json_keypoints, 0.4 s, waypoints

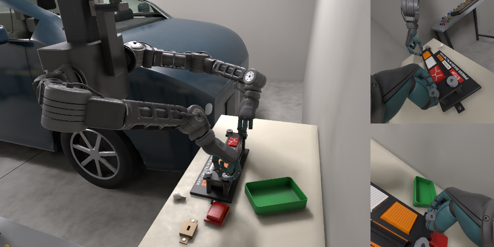R 599 -169 962, 1 0 -100, 100 -1 1, 18, tips 15 30 124, 24 63 125, 6 63 125, -10 42 57. L 600 132 963, 0 0 -100, 2 100 0, 18, tips 15 -31 124, 24 -64 125, 6 -63 125, -10 -42 57. Base. Camera 770 -866 1517, -36 82 -45, 93 37 -6
{"right": {"points": [598.0, -168.4, 1082.1, 580.2, -168.7, 961.9, 618.6, -168.9, 962.4], "thumb": [14.7, 29.7, 124.1], "index": [24.0, 63.1, 125.4], "middle": [6.4, 63.1, 125.0], "ring": [-10.0, 41.7, 56.7]}, "left": {"points": [600.2, 131.1, 1083.0, 600.3, 150.6, 963.1, 599.6, 112.6, 962.9], "thumb": [14.6, -30.5, 124.0], "index": [23.7, -64.1, 125.1], "middle": [5.8, -62.9, 124.5], "ring": [-9.9, -41.9, 56.5]}, "base": [0.0, 0.0, 0.000]}

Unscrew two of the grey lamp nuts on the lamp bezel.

{"right": {"points": [598.9, -168.1, 1083.1, 590.6, -175.3, 963.0, 610.3, -161.9, 963.2], "thumb": [16.6, 46.8, 119.0], "index": [22.6, 53.7, 122.4], "middle": [6.3, 56.7, 122.5], "ring": [-10.0, 42.1, 55.8]}, "left": {"points": [601.0, 131.6, 1082.9, 594.2, 141.1, 962.9, 607.2, 121.9, 962.9], "thumb": [16.9, -48.2, 118.2], "index": [22.0, -55.2, 122.3], "middle": [5.8, -56.0, 121.7], "ring": [-9.9, -41.8, 56.4]}, "base": [-0.2, 0.0, 0.000]}
